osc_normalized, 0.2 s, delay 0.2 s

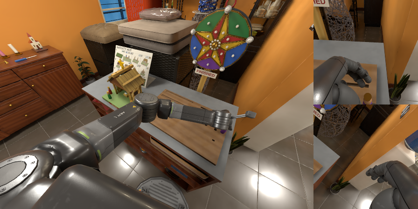R 382 -398 461, 0 0 -100, 98 -17 0, 96, tips 15 -12 123, 21 106 124, 4 106 125, -13 107 122, -28 104 102. L 509 -242 106, 7 -58 -81, -99 -12 0, 38, tips 15 -20 125, 24 -73 125, 6 -73 126, -10 -40 66, -21 -39 59. Base. Head 20 46. Camera 74 24 608, 64 24 -73, 34 -94 -1

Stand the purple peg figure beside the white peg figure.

[0.000, 0.000, 0.000, 0.000, 0.000, 0.000, -1.00, 0.000, 0.000, 0.000, 0.000, 0.000, 0.000, 0.000, 0.000, 0.000, 0.000, 0.000, 0.000, 0.000, 0.000, 0.000, -0.009, 0.007, -0.101, 0.000, 0.000, 0.000, 0.22, 0.000, 0.000, 0.000, 0.000, 0.000, 0.000, 0.000, 0.000, 0.000, 0.000, 0.000, 0.000, 0.000, 0.000, 0.000, 0.000, 0.000, 0.000, 0.000, 0.000]
